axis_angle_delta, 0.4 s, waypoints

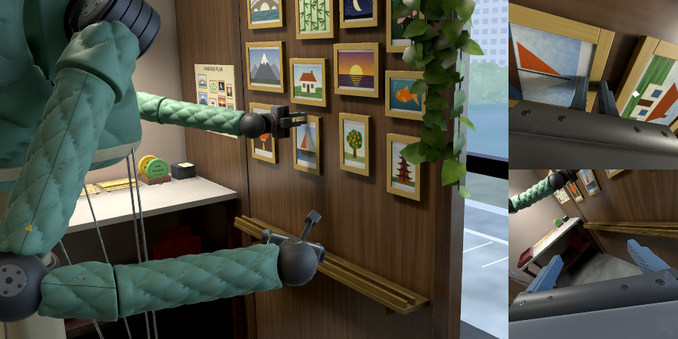R 368 -404 308, 63 76 -16, 71 -64 -30, 110. L 911 147 478, 99 -12 0, 0 0 100, 18. Base. Camera -428 -1338 765, 58 78 -23, 79 -61 -5

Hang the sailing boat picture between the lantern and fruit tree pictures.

right position: 0.1 0.0 -0.1
left position: 0.2 0.0 -1.6; rotation: 0.30 0.83 0.47 0.2; gripper: 0.0
base: 0.0 0.0 0.0
